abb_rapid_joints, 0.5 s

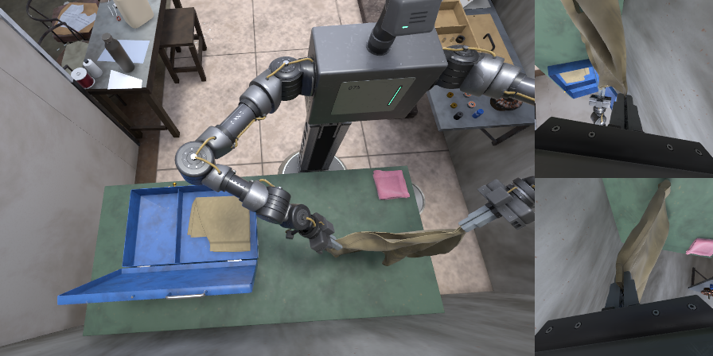R joints 95 48 -102 115 -31 -4 54, 561 -130 447, 35 68 -65, -88 1 -48, 3. L joints 105 51 -75 115 -59 11 64, 550 159 635, 39 -67 -64, 85 0 53, 2. Torso joints 944. Base. Camera 636 -332 1333, -34 -1 -94, 6 100 -3
T_ROB_R: MoveAbsJ [95.4,48.3,-102.2,115.4,-31.4,-3.5,53.9], vmax, fine, tool0;
T_ROB_R: g_MoveTo 3.2;
T_ROB_L: MoveAbsJ [104.8,50.9,-74.5,115.2,-59.3,10.6,63.9], vmax, fine, tool0;
T_ROB_L: g_MoveTo 2.3;
Set_torso [943.9];
Set_base [0.0,0.0,0.0];

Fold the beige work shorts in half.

T_ROB_R: MoveAbsJ [112.2,44.0,-104.5,120.4,-51.6,-9.3,70.0], vmax, fine, tool0;
T_ROB_R: g_MoveTo 0.0;
T_ROB_L: MoveAbsJ [102.6,49.2,-76.8,117.7,-59.2,3.0,64.2], vmax, fine, tool0;
T_ROB_L: g_MoveTo 0.2;
